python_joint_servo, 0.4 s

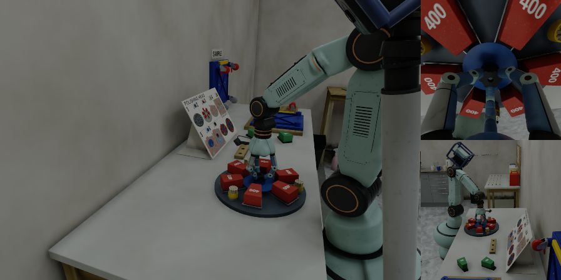R joints 29 -17 136 8 51 92, 234 -121 60, -1 0 -100, -58 -81 1, 28, tips 0 -22 146, 19 10 146, -20 10 146. Torso joints 87. Base. Camera 147 674 499, 31 -88 -36, -94 -33 0
arm.servo_j([0.508, -0.294, 2.366, 0.135, 0.885, 1.609])
arm.gripper.move(0.028)
arm.move_thumb(0.000, -0.022, 0.146)
arm.move_index(0.019, 0.010, 0.146)
arm.move_middle(-0.020, 0.010, 0.146)
torso.move(0.087)
base.move(0.000, 0.000, 0.000)

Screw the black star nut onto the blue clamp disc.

arm.servo_j([0.512, -0.299, 2.368, 0.143, 0.883, 2.446])
arm.gripper.move(0.014)
arm.move_thumb(0.000, -0.007, 0.139)
arm.move_index(0.000, 0.002, 0.136)
arm.move_middle(-0.003, -0.001, 0.137)
